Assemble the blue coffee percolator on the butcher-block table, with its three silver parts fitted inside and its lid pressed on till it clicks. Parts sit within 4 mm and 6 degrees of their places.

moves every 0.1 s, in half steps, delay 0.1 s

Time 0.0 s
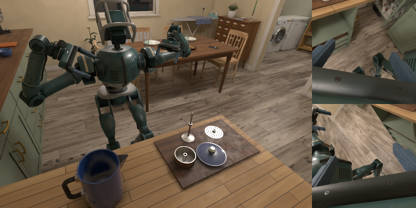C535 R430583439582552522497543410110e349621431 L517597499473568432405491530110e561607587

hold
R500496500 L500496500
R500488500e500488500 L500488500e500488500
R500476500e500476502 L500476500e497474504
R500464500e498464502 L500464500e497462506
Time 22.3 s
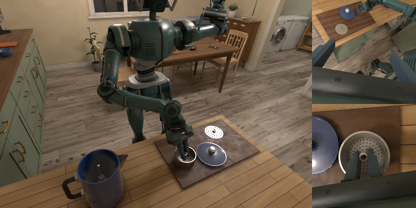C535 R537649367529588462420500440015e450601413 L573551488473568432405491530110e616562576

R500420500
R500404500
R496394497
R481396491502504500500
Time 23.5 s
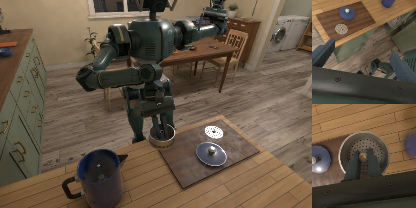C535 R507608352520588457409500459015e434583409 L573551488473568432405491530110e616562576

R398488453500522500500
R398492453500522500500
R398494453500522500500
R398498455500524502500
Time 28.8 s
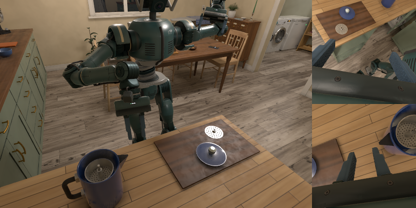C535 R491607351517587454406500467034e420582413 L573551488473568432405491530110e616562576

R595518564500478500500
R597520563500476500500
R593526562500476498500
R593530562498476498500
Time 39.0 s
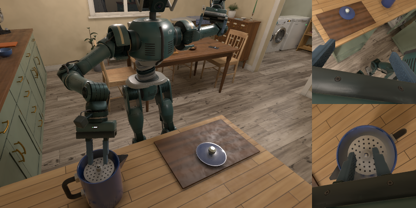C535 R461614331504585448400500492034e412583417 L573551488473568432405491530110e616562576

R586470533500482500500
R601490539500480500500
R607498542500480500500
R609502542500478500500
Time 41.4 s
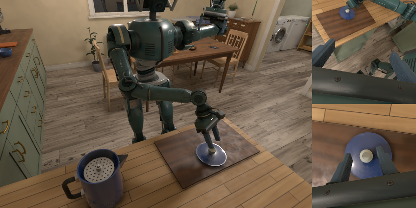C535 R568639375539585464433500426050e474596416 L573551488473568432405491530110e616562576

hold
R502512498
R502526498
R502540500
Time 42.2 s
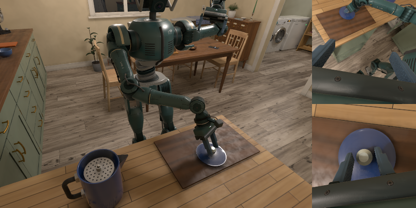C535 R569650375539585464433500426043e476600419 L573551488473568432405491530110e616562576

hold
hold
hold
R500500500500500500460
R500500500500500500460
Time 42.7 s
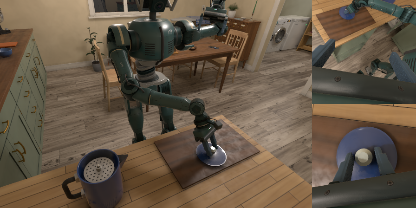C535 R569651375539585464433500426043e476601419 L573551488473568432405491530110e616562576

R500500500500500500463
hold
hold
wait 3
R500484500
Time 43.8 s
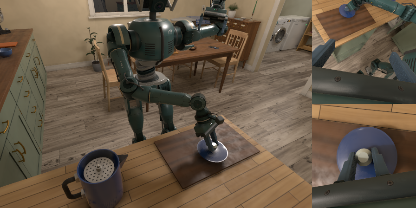C535 R568640375539585464433500426031e475596416 L573551488473568432405491530110e616562576

R470402487500508500500
R449412479500512498500
R432424470500514498500
R417442464500518500500
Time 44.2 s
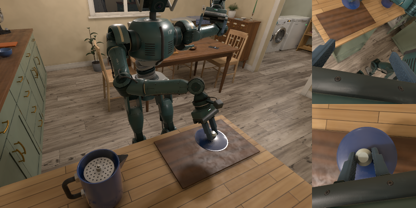C535 R560624371537584462428500430031e470591412 L573551488472568432405491530110e616562576

R409452461500520502500
R403462460500522502500
R401464459500522500500
R401468459500522500500
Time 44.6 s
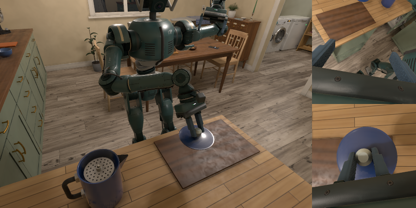C535 R539613362530585456418500443031e453587408 L573551488472568432405491530110e616562576

R401470459500522500500
R399476459500522500500
R397480459500522500500
R399486459500522500500
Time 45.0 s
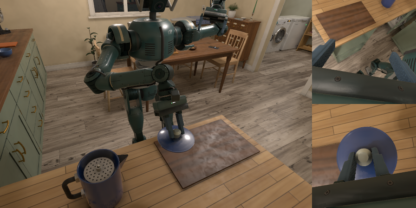C535 R520608354524584452411500455031e442585408 L573551488472568432405491530110e616562576

R397490459500524500500
R397494461500524502500
R397498461500524502500
R397500459500522500500
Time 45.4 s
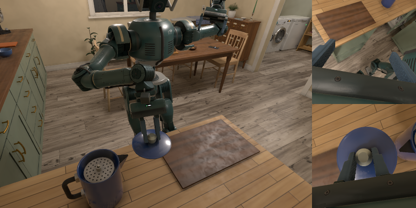C535 R499607346515585449404500471031e430583410 L573551488473568432405491530110e616562576

R397502459500522500500
R405502464500522500500
R418502468500518500500
R439502476500514500500
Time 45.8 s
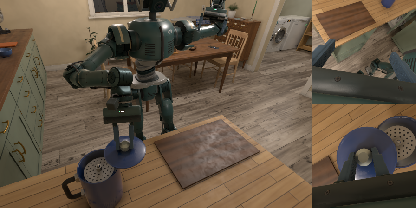C535 R478607337508585447401501487031e420582413 L573551488473568432405491530110e616562576

R458502485500510502500
R479500492
hold
hold
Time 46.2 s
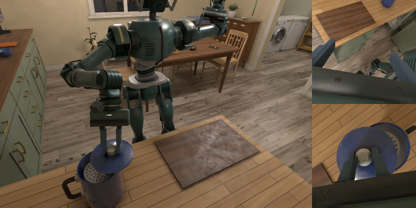C535 R471608334504585447400500492031e416582414 L573551488473568432405491530110e616562576

hold
R487500496498500500500
R469500489496500499500
R454504482494500499500
R451510480494500499500
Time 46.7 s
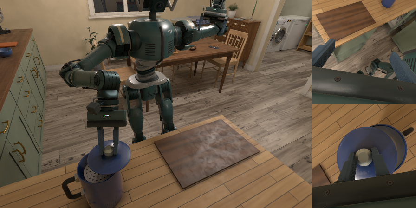C535 R468608333504584446400500492031e415582415 L573551488473568432405491530110e616562576

R464522484494500499500
R483528493
R496520501500500500500
R499508506502500500500
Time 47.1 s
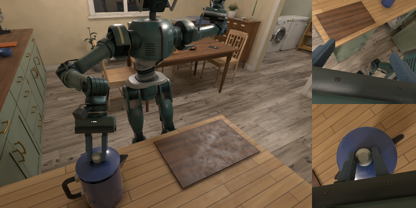C535 R460612330505582443400500492031e410583418 L573551488473568432405491530110e616562576

R499504504506500501500
R502506500508500501500
R502512500
R502518502
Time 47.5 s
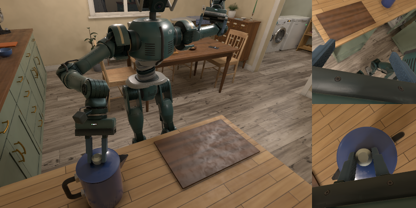C535 R460614330504584446400500492031e411583417 L573551488473568432405491530110e616562576

R502524502
R502532502
R502534502
hold
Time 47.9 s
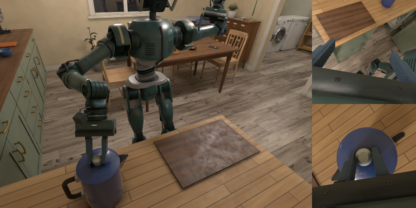C535 R460614330504583445400500493031e411583417 L573551488473568432405491530110e616562576

R502524502
R502512502
R502502502
R502494502
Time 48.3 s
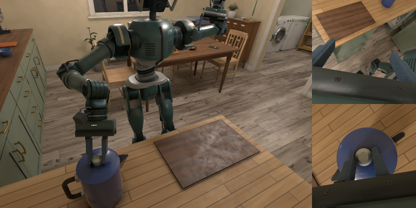C535 R460614330504583445400500493031e411583417 L573551488473568432405491530110e616562576

R502492502
hold
hold
R502494502500500500517
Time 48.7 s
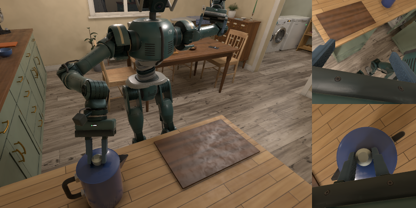C535 R460614330504584447400500493031e411583417 L573551488473568432405491530110e617562576

R502494502500500500540
R501484506500500500540
R498478510502500500540
R498458514500500500540
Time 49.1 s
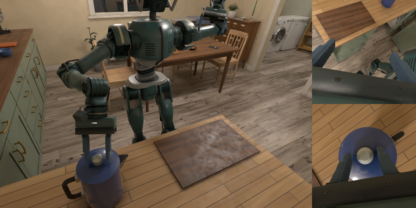C535 R460611331504584447400500493060e411582417 L573551488473568432405491530110e616562576

R498440522498500500540
R499424532494500499540
R497418542490500498532
R497422542488500500500
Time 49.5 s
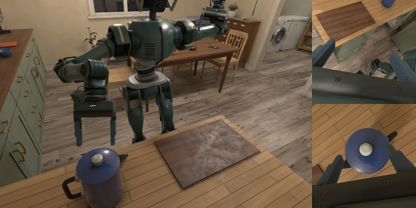C535 R460598336505583444400500492091e409579418 L573551488473568432405491530110e616562576

R495436540488500500500
R497452530490500498500
R499470520494500499500
R501486508
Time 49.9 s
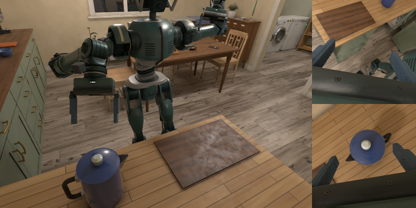C535 R459586344505578437400500492110e403575421 L573551488473568432405491530110e616562576

R500496502
hold
hold
R500500500
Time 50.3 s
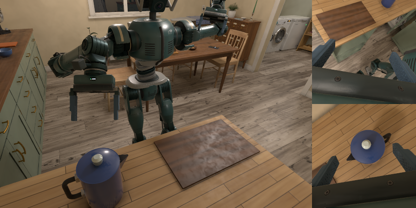C535 R459585344505577437400500492110e403575421 L573551488473568432405491530110e616562576

hold
hold
hold
hold
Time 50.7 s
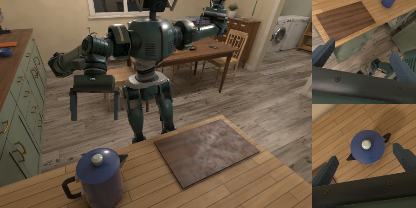C535 R459585344505578437400500492110e403575421 L573551488473568432405491530110e616562576

hold
hold
hold
hold
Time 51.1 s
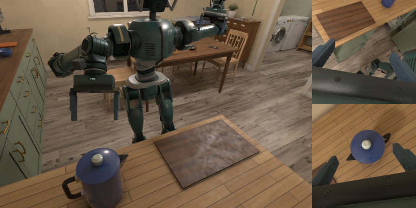C535 R459585344505578437400500492110e403575421 L573551488473568432405491530110e616562576

done
